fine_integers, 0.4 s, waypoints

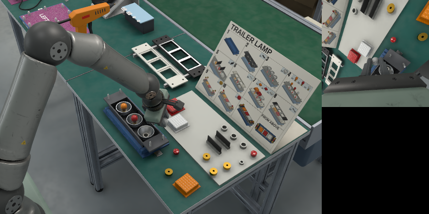R 597 87 106, 35 8 -93, -75 -57 -33, 22. Base. Camera 38 -657 1089, 42 57 -70, 81 -58 1
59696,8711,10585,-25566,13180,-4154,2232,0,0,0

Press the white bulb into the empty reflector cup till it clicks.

56374,11251,10062,-28494,10323,-8460,0,-2,0,-1
